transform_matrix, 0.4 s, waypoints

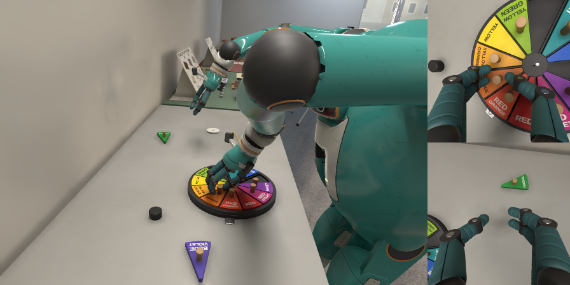R 516 -280 148, 46 9 -88, 19 -98 -1, 32, tips 0 -25 145, 12 24 146, -12 24 146. L 395 60 44, 41 -18 -89, -78 -57 -25, 24, tips 0 19 143, 12 -21 146, -12 -23 147. Base. Camera 377 701 460, 6 -91 -41, -99 -9 5
right matrix: 0.868 0.189 0.459 0.516 0.165 -0.982 0.094 -0.280 0.468 -0.006 -0.884 0.148; gripper: 0.032; thumb: 0.000 -0.025 0.145; index: 0.012 0.024 0.146; middle: -0.012 0.024 0.146
left matrix: 0.463 -0.784 0.414 0.395 -0.804 -0.568 -0.175 0.060 0.372 -0.252 -0.893 0.044; gripper: 0.024; thumb: 0.000 0.019 0.143; index: 0.012 -0.021 0.146; middle: -0.012 -0.023 0.147
base: 0.000 0.000 0.000

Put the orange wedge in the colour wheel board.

right matrix: 0.868 0.189 0.458 0.516 0.165 -0.982 0.094 -0.280 0.468 -0.006 -0.884 0.148
left matrix: 0.464 -0.785 0.410 0.394 -0.805 -0.567 -0.175 0.060 0.370 -0.249 -0.895 0.059; gripper: 0.043; thumb: 0.000 0.036 0.146; index: 0.012 -0.023 0.146; middle: -0.012 -0.024 0.147
